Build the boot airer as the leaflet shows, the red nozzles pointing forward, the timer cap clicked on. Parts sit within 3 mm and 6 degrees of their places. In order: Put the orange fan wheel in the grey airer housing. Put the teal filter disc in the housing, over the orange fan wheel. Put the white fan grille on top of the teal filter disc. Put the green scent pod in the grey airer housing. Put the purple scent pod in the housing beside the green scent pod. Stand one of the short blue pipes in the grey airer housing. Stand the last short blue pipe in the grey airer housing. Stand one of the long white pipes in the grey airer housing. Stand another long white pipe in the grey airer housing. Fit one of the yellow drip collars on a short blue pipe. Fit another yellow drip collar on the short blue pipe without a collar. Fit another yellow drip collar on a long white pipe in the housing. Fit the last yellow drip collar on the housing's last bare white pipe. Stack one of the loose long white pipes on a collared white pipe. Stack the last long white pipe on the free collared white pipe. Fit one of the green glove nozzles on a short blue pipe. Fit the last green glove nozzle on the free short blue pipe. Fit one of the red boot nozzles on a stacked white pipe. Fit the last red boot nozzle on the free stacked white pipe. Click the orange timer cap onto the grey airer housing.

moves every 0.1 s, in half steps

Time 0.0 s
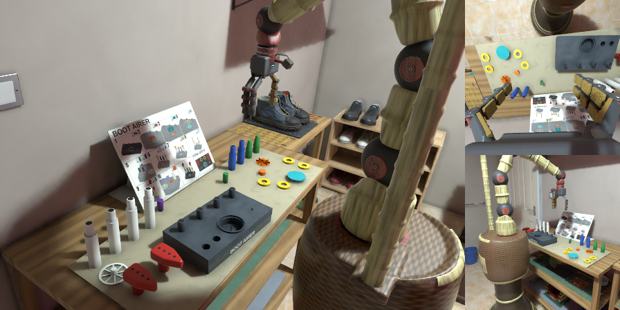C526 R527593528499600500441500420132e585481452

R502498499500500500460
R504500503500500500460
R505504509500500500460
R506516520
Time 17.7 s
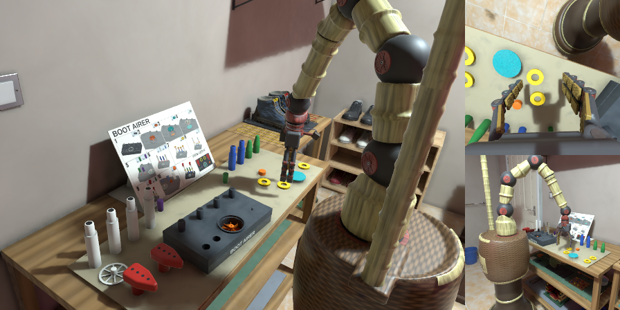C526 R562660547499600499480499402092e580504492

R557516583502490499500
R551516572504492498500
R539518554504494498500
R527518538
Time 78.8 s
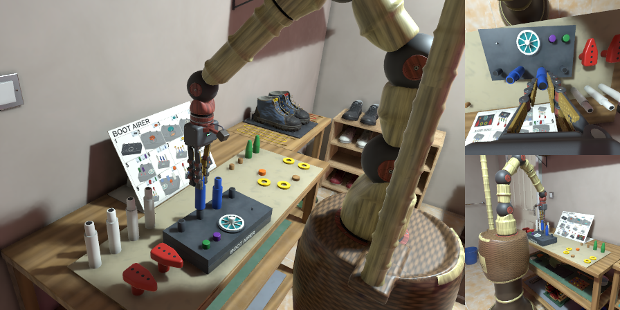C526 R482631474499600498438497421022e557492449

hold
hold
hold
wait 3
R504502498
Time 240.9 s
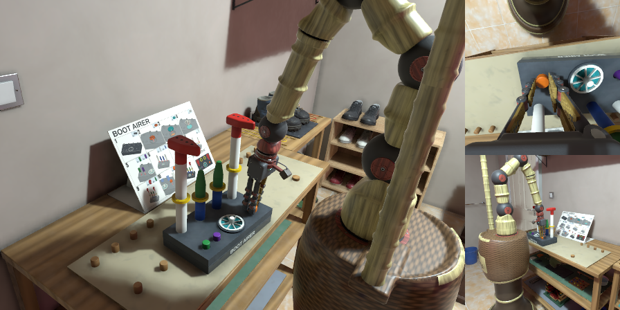C526 R525659488488599508438499421029e566495458

hold
hold
hold
hold
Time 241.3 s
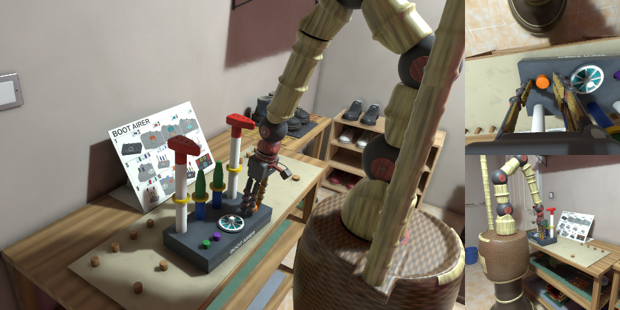C526 R525659488488599508438499421054e566495458

R500498500
hold
R503490501
R504478500500502500500
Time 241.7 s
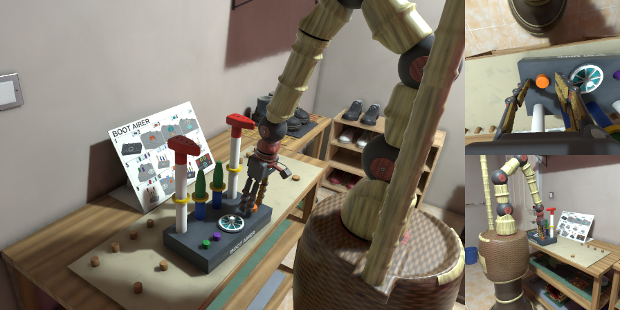C526 R525659488488599508438499421060e566495458

R512462505500506500500
R522448516500510500500
R537442537500516500500
R549444560500524500500
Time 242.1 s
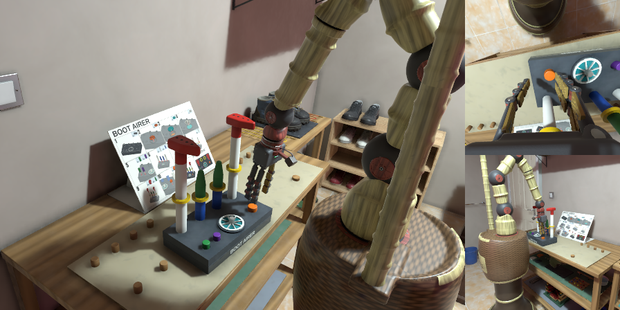C526 R530648493489599509431499427060e575490453

R557448574499530498500
R560450579499532498500
R559454570501528497500
R558458555502522499500
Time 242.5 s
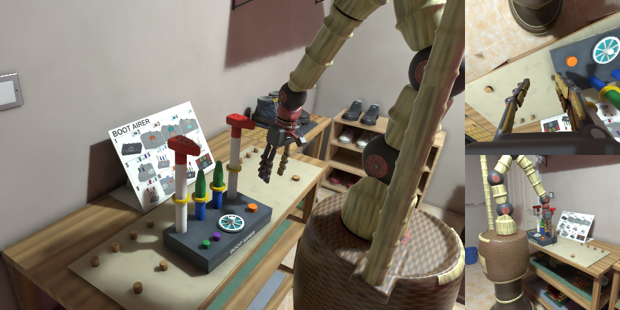C526 R542639508491599510418498443060e584486452

R552468534502514499500
R542484516501508497500
R528498506
R513504502
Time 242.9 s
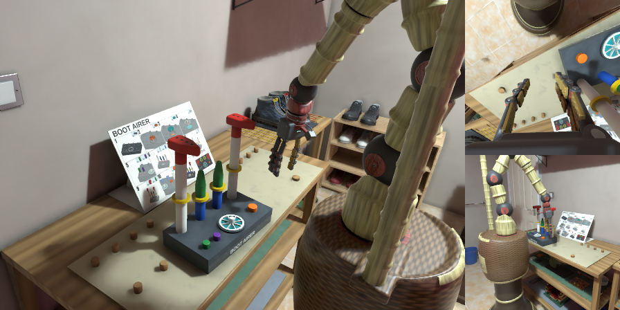C526 R549636511492599511415499447060e588485450

R504506500
hold
hold
hold
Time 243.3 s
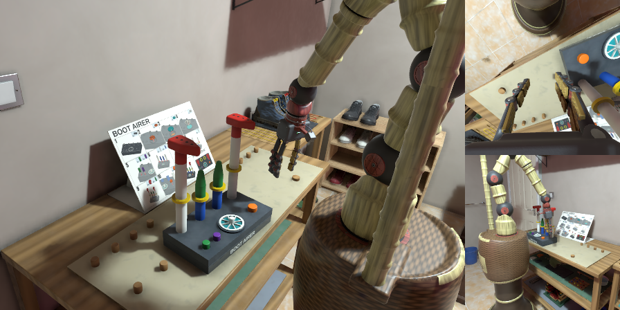C526 R549637511492599511415499447060e588485451

hold
hold
hold
hold
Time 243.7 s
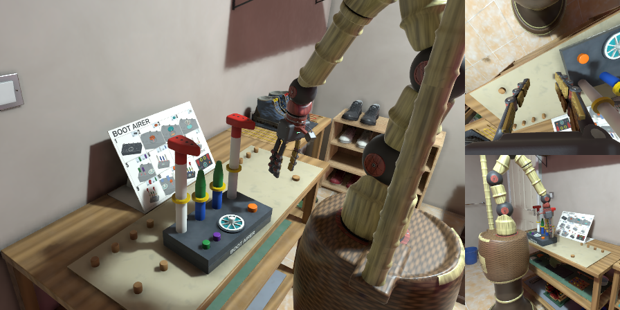C526 R549637511492599511415499447060e588485451

hold
hold
hold
hold
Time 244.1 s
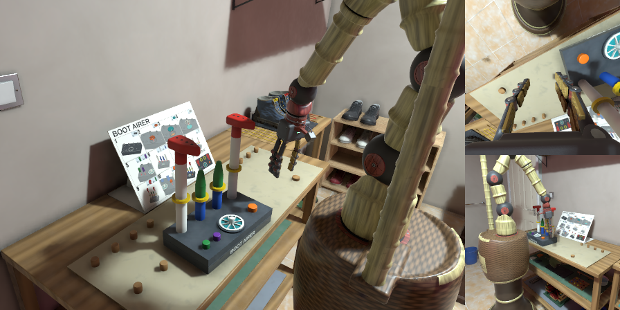C526 R549637511492599511415499447060e588485451

done
